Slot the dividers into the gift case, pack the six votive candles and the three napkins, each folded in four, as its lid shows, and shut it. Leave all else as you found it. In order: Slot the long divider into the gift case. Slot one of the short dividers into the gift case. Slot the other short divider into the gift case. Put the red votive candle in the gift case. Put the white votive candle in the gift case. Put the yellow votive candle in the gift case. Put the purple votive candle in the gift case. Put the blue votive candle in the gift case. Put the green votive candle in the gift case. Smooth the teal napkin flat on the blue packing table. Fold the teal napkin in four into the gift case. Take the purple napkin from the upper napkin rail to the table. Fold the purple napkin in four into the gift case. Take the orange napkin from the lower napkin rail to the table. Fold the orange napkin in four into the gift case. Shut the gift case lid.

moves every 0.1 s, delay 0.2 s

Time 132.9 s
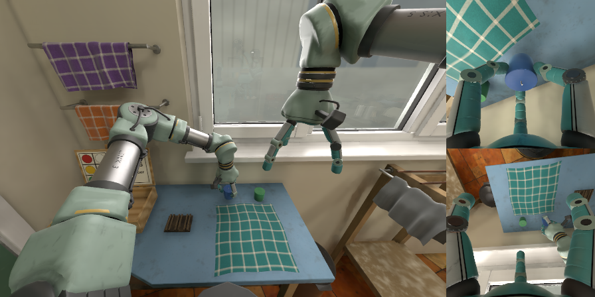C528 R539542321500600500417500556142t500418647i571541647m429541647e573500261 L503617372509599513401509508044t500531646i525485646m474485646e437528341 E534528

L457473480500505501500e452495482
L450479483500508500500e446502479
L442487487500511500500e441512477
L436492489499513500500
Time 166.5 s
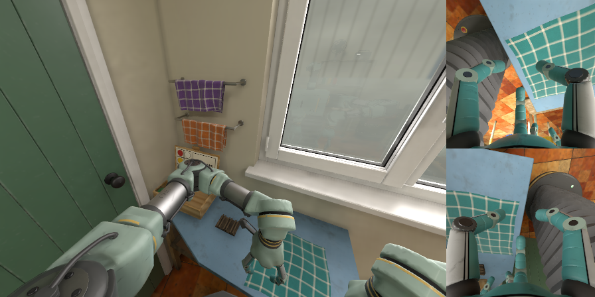C528 R573631274500600500425500434054t500465647i530518646m470518646e626551236 L527631304500600500532500595055t500535646i531482647m470482647e468574344 E534528

B500497513
hold
hold
hold
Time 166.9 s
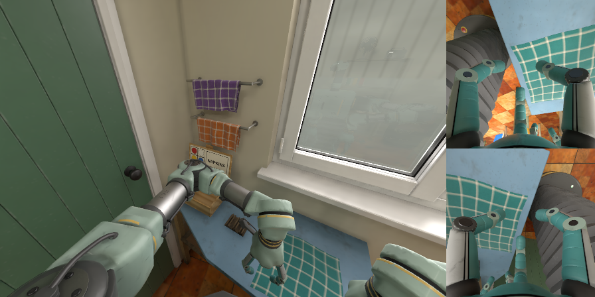C528 R573631273500600500425500434054t500465647i530518646m470518646e626551233 L527631304500600500532500595055t500535646i531482646m470482647e470574344 E534528

hold
E499501
E484513
E455535
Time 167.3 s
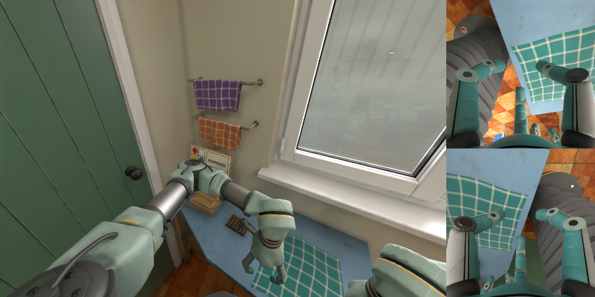C528 R573631273500600500425500434054t500465647i530518646m470518646e626551233 L527631304500600500532500595055t500535646i531482647m470482647e470574344 E534528

E422561
E397581
E390586
E403576
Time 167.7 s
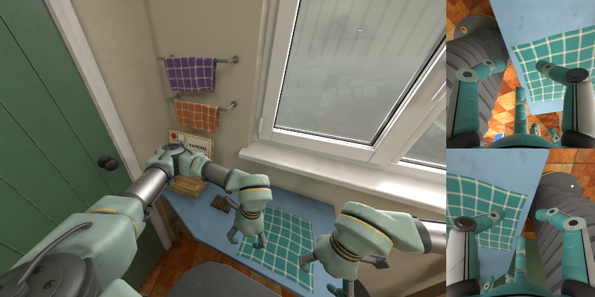C539 R558626292500600500443500418054t500465647i530518646m470518646e620546267 L506626311500600500509500600055t500535646i531482647m470482647e441569336 E520539

E434551
hold
hold
hold
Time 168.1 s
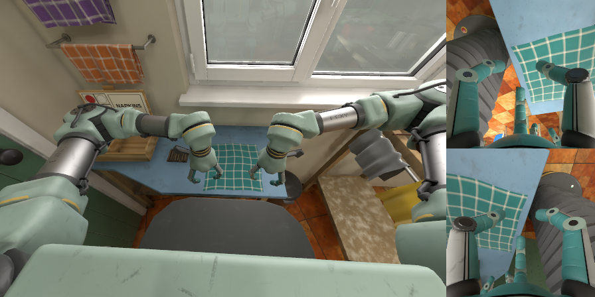C554 R534620313500600500472500404054t500465647i530518646m470518646e600540308 L479620313500600500477500597055t500535646i531482647m470482647e409563317 E502553

hold
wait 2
R500503499 L500503499
R500509499 L500509499
R499520500 L500520498
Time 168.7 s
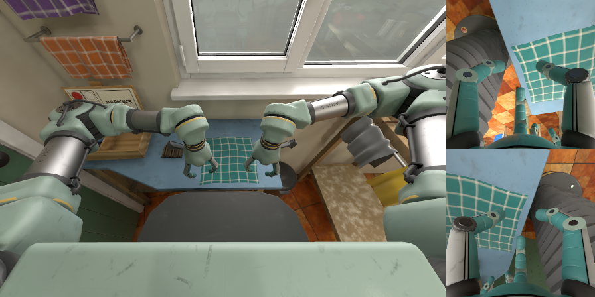C555 R531620314500600500474500403054t500465647i530518646m470518646e598540311 L476620313500600500474500596055t500535646i531482647m470482647e406563315 E500554

R499529500 L500529498
R499536501 L500537498
R499540501 L500540499
R500540501 L500540499
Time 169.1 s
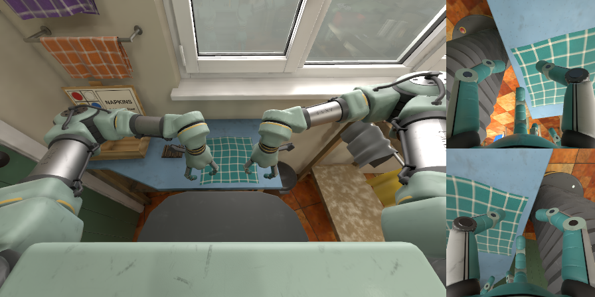C555 R531627314500600499474499403054t500465647i530518646m470518646e597545312 L476628313500600500474500596055t500535646i531482646m470482647e406568314 E500554

R499538501 L500537498
R500531500 L500531498
R499523500 L500523498
R499516500 L500516499
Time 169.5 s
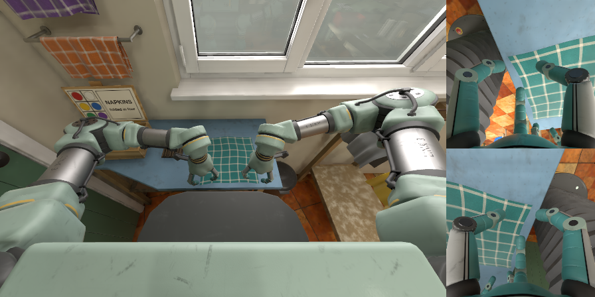C555 R531640315500600499474499403054t500465647i530518646m470518646e596554312 L476640313500600500474500597055t500535646i531482647m470482647e407576311 E500554

R500511499501500500500 L500512499
R500509499 L500509499
R500507499 L500507499
R500506499 L500505499
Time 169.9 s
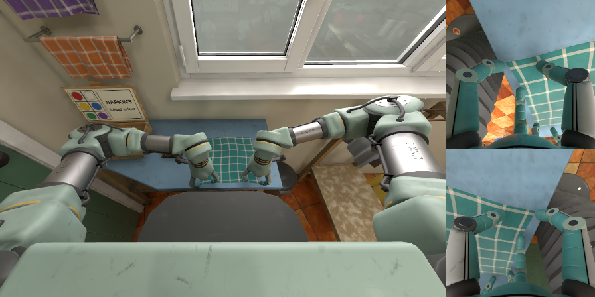C555 R531644315500600500475500403054t500465647i530518646m470518646e595557312 L476645313500600500474500597055t500535646i531482646m470482647e407579310 E500554

R500504499 L500504499
hold
hold
hold
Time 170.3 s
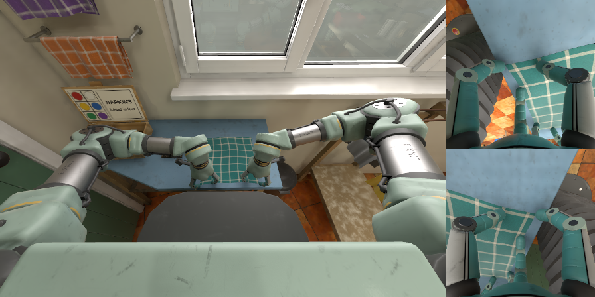C555 R531646315500600500475500403054t500465647i530518646m470518646e595559312 L477646313500600500474500597055t500535646i531482646m470482646e407580310 E500554

hold
R500500499t500501500 Lt500498500i498502500m501501500
Rt500507498i493495498m507495498 Lt500494499i492505498m507505498
Rt500513496i485491495m515491495 Lt500488497i484509495m515509495
R500500499t500517494i480488492m521488492 Lt500484495i480511492m521512492
Rt500510497i487493496m513493496 Lt500490497i488507496m513507496
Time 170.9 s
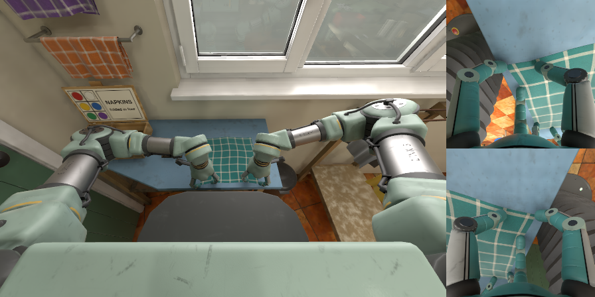C555 R531646315500600500475500403046t500469646i527515645m473515645e595559312 L477646313500600500474500597046t500532646i526485645m473485645e407580310 E500554

Rt500490504i512507505m488507505 Lt500496500i497502500m504502500
Rt500488505i514509506m485508506 Lt500501502i503499503m498499503
Lt500505503i507496504m493496504
Rt500497501m495503502 Lt500509503i512493504m488493504
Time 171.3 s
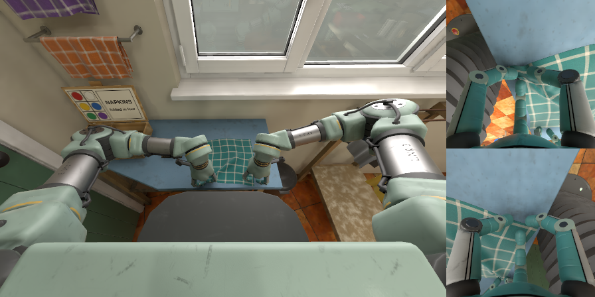C555 R531647315500600500474500403031t500474645i519511644m481511644e595559312 L476647313500600500474500596016t500520643i513493641m488493641e407580310 E500554

Rt500498501i502501501m497502502 L500499500t500510502i512493503m488493503
Rm497502502 Lt500509502i508495502
Rt500499500m497503501 Lt500508502i505497502m495497502
Li504497501m496498501
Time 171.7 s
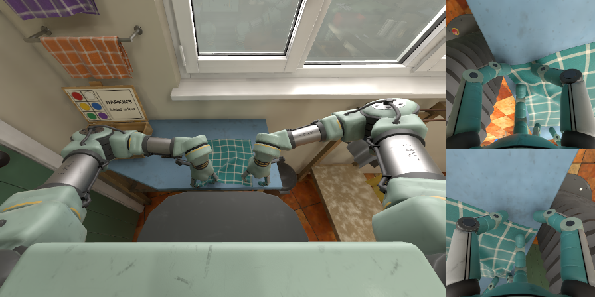C555 R531646315500600500474500403045t500469647i527516646m475514646e595559312 L477646313500600500474500596038t500527646i524487645m477487645e407580310 E500554

Rm496503501 Lt500506501i504497501m496498501
Rt500503499i498498499m502499500 Lt500498500i498501500m502501500
Rt500508498i491494497m509495497 Lt500492498i490505497m510505497
Rt500513496i484490494m516490494 Lt500486496i484509494m517510494
Rt500515495i482490492m519489492 Lt500486495i483510493m517510493
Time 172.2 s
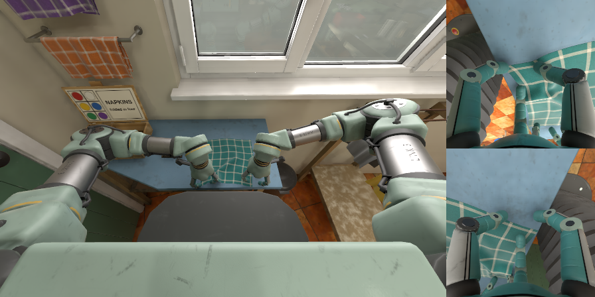C555 R531646315500600500474500403040t500472646i524514646m476514646e595559312 L477646313500600500474500596039t500528646i523487645m477486646e407580310 E500554

Rt500495502i506504503m493504503 Lt500493498i492505497m508505497
Rt500492504i511506505m489506505 Lt500499501i499501501m501500501
Lt500503502i505497503m495497503
Lt500507503i510494505m490494505
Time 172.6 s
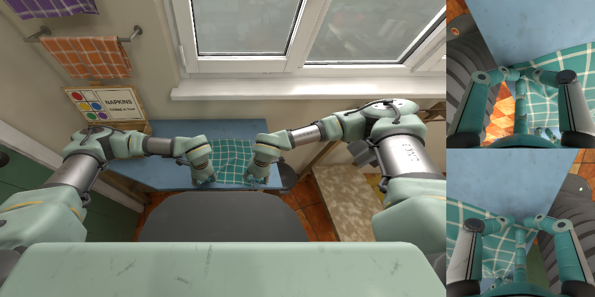C555 R531647315500600500474500403023t500478645i516509644m484509644e595559312 L477647313500600500474500596009t500516642i509495640m491495640e407580310 E500554

Rt500498501i501501501m497502502 Lt500509503i512493505m488493505
Lt500508502
Rt500498500m497502501 Lt500507502i507496502m493496502
Rt500501500m499501501 Lt500503502i504498502m496498502
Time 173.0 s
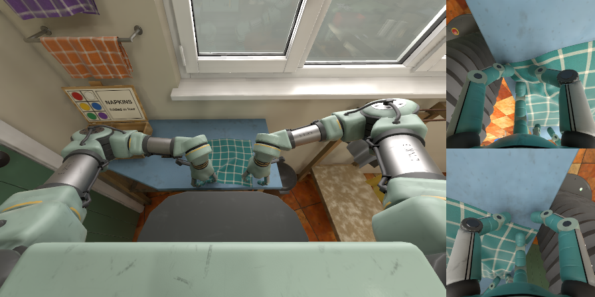C555 R531646315500600500475500403036t500474647i523513646m478513646e595559312 L477646313500600500474500596028t500523645i519490645m481489645e407580310 E500554

Rt500505498i495497498m505497498 Lt500502501i501499501m499500501
Rt500510497i489494496m510494496 Lt500496499i495503498m506503498
Rt500512495i485491493m514492493 Lt500491497i489506496m511507496
Rt500497502i503502502m496502502 Lt500492497m510506496
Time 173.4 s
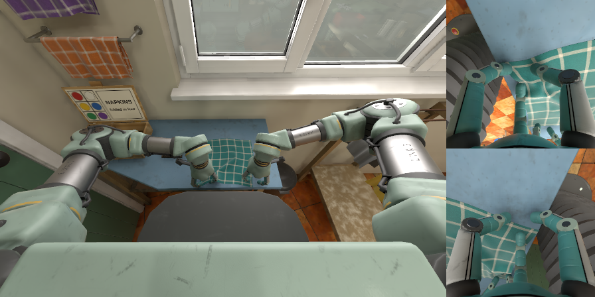C555 R531646315500600500474500403027t500478645i519511645m482510645e595559312 L477646313500600500474500597032t500525646i520489646m480488646e407580310 E500554

Rt500493503 Lt500497499i496502499m504503499
Rt500494503i508504504m493504504 Li500500501
Lt500502502i503498502m497498502
R500500499t500502500i499499500m501500501 Lt500502502i506496503m494496503
